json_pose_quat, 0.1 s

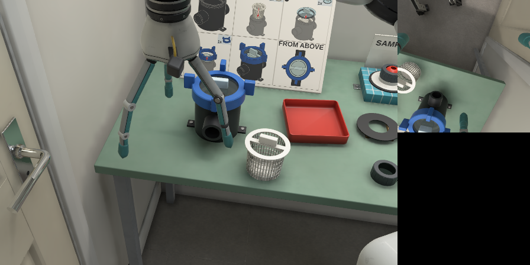R 451 189 1063, 0 -1 -100, 67 74 -1, 175, tips 0 -96 200, 83 48 200, -83 48 200. Camera -50 334 1518, 70 -26 -67, -34 -94 1
{"arm": {"position": [0.451, 0.189, 1.063], "rotation": [0.000, 0.358, 0.934, -0.004], "gripper": 0.175, "thumb": [0.000, -0.096, 0.200], "index": [0.083, 0.048, 0.200], "middle": [-0.083, 0.048, 0.200]}}

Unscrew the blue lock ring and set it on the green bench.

{"arm": {"position": [0.501, 0.149, 1.056], "rotation": [-0.002, 0.563, 0.827, 0.001]}}
